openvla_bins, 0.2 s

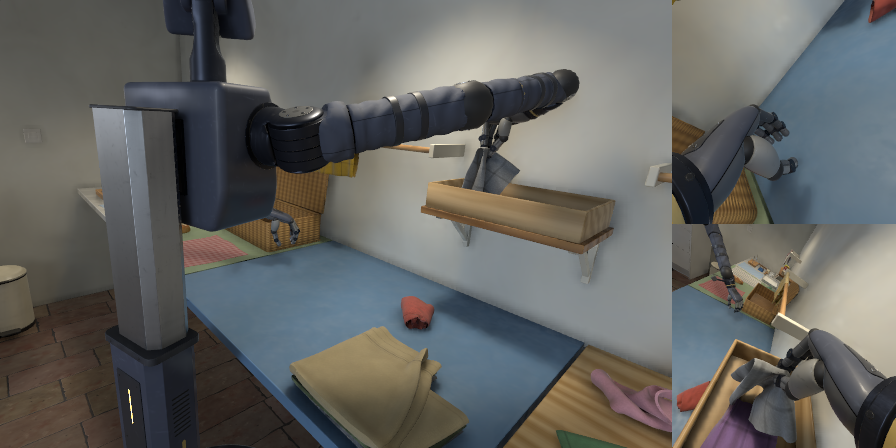R 403 -196 996, -26 89 38, -53 -46 71, 0, tips 15 33 124, 21 47 124, 5 47 125, -13 47 122, -27 49 109. L -186 65 1376, 9 95 31, -95 17 -25, 36, tips 15 -21 125, 21 -73 125, 4 -72 125, -13 -73 122, -27 -75 109. Base. Camera 556, 5 -96 -27

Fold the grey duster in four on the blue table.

121 108 123 124 130 120 0 128 128 128 128 128 128 128 128 128 128 128 128 128 128 128 128 128 128 128 128 128 96 128 128 128 128 128 128 128 128 128 128 128 128 128 128 128 128 128 128
